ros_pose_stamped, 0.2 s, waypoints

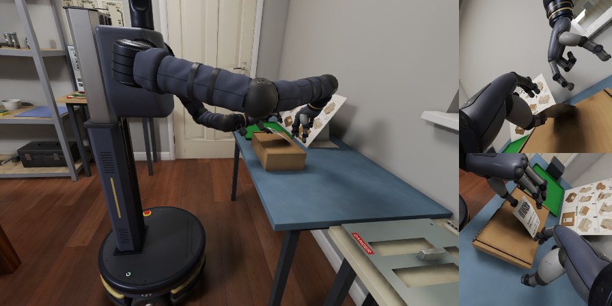R 631 -106 886, -1 -14 -99, 7 99 -14, 77, tips 15 1 124, 23 93 125, 6 93 125, -10 41 66, -21 39 60. L 565 6 893, 83 18 -53, -53 -7 -84, 43, tips 15 -17 124, 24 -75 126, 6 -75 125, -10 -40 66, -22 -39 59. Base. Camera 231 -846 1182, 14 89 -44, 99 -13 6
right_pose: {position: {x: 0.6309, y: -0.1057, z: 0.8865}, orientation: {x: -0.035, y: -0.997, z: 0.071, w: 0.003}}
right_gripper: {position: 0.0771}
right_thumb: {thumb_x: 0.0151, thumb_y: 0.0006, thumb_z: 0.1242}
right_index: {index_x: 0.0232, index_y: 0.0927, index_z: 0.1255}
right_middle: {middle_x: 0.0065, middle_y: 0.0928, middle_z: 0.1251}
right_ring: {ring_x: -0.0096, ring_y: 0.0406, ring_z: 0.0658}
right_little: {little_x: -0.0213, little_y: 0.0393, little_z: 0.0598}
left_pose: {position: {x: 0.5649, y: 0.0059, z: 0.8932}, orientation: {x: -0.669, y: 0.565, z: -0.294, w: 0.383}}
left_gripper: {position: 0.0428}
left_thumb: {thumb_x: 0.0154, thumb_y: -0.0170, thumb_z: 0.1244}
left_index: {index_x: 0.0241, index_y: -0.0749, index_z: 0.1256}
left_middle: {middle_x: 0.0062, middle_y: -0.0749, middle_z: 0.1249}
left_ring: {ring_x: -0.0099, ring_y: -0.0401, ring_z: 0.0659}
left_little: {little_x: -0.0216, little_y: -0.0393, little_z: 0.0593}
base: {forward: 0.0000, left: 0.0000, turn_left: 0.000}

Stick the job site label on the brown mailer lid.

right_pose: {position: {x: 0.6284, y: -0.0777, z: 0.8727}, orientation: {x: -0.035, y: -0.997, z: 0.070, w: 0.001}}
right_gripper: {position: 0.0773}
right_thumb: {thumb_x: 0.0151, thumb_y: 0.0022, thumb_z: 0.1245}
right_index: {index_x: 0.0232, index_y: 0.0926, index_z: 0.1255}
right_middle: {middle_x: 0.0062, middle_y: 0.0936, middle_z: 0.1255}
right_little: {little_x: -0.0212, little_y: 0.0393, little_z: 0.0599}
left_pose: {position: {x: 0.5607, y: 0.0053, z: 0.8799}, orientation: {x: -0.675, y: 0.573, z: -0.281, w: 0.371}}
left_gripper: {position: 0.0422}
left_thumb: {thumb_x: 0.0154, thumb_y: -0.0180, thumb_z: 0.1244}
left_index: {index_x: 0.0240, index_y: -0.0744, index_z: 0.1256}
left_ring: {ring_x: -0.0099, ring_y: -0.0402, ring_z: 0.0661}
left_little: {little_x: -0.0214, little_y: -0.0391, little_z: 0.0598}
base: {forward: -0.0009, left: 0.0000, turn_left: 0.000}
